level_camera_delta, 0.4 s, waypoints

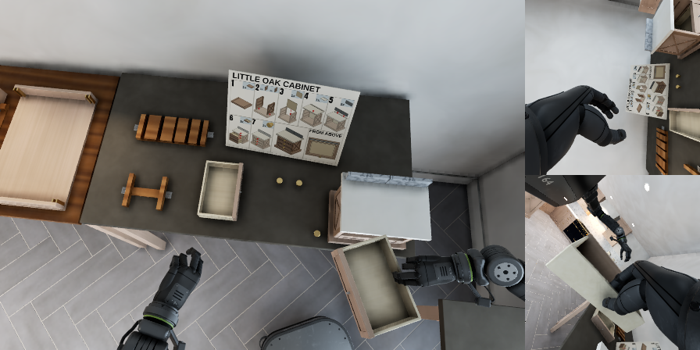R 329 851 50, -54 84 7, -83 -52 -17, 3, tips 12 30 105, 19 44 105, 6 47 105, -8 36 47, -18 35 43. L -161 778 77, -21 71 67, -72 35 -60, 28, tips 13 -19 105, 20 -60 106, 5 -59 105, -8 -34 55, -18 -33 50. Base. Camera 2087, 1 94 33, 100 -1 0

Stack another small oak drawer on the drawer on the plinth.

R500500502500500501497t503517493i499492497m498488493r500499500l500500500 L500501502500500500499t499499499i500500500m500500500r500500500l500500500 B481503499
